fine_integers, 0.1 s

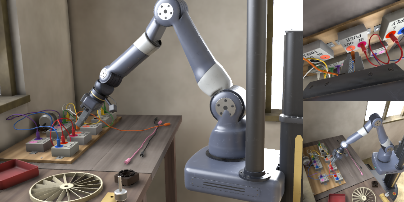R 636 76 85, 56 23 -80, -29 95 7, 11. Base. Camera -314 1203 458, 48 -86 -20, -88 -48 -4
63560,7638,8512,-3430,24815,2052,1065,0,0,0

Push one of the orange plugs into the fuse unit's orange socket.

63729,7586,8540,-3431,24816,2055,0,-11,-2,2
